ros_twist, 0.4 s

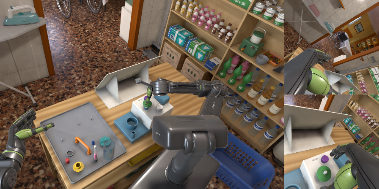R 396 -376 240, 16 4 -99, 48 -88 4, 80, tips 15 -1 124, 24 95 125, 6 95 125, -10 40 66, -22 39 59. L 483 161 433, 7 -100 0, -97 -7 25, 96, tips 15 12 123, 21 -106 124, 4 -106 125, -13 -107 122, -28 -104 102. Base. Camera -7 330 1060, 38 -60 -71, -75 -65 15

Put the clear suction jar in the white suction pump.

right_twist: {linear: {x: -0.021, y: 0.146, z: 0.063}, angular: {x: -0.24, y: -0.26, z: 0.11}}
right_gripper: {position: 0.081}
right_thumb: {thumb_x: 0.000, thumb_y: 0.000, thumb_z: 0.000}
right_index: {index_x: 0.000, index_y: 0.000, index_z: 0.000}
right_middle: {middle_x: 0.000, middle_y: 0.000, middle_z: 0.000}
right_ring: {ring_x: 0.000, ring_y: 0.000, ring_z: 0.000}
right_little: {little_x: 0.000, little_y: 0.000, little_z: 0.000}
left_twist: {linear: {x: 0.001, y: 0.001, z: 0.000}, angular: {x: 0.00, y: 0.00, z: 0.00}}
left_gripper: {position: 0.096}
left_thumb: {thumb_x: 0.000, thumb_y: 0.000, thumb_z: 0.000}
left_index: {index_x: 0.000, index_y: 0.000, index_z: 0.000}
left_middle: {middle_x: 0.000, middle_y: 0.000, middle_z: 0.000}
left_ring: {ring_x: 0.000, ring_y: 0.000, ring_z: 0.000}
left_little: {little_x: 0.000, little_y: 0.000, little_z: 0.000}
cmd_vel: {linear: {x: 0.000, y: 0.000}, angular: {z: 0.000}}
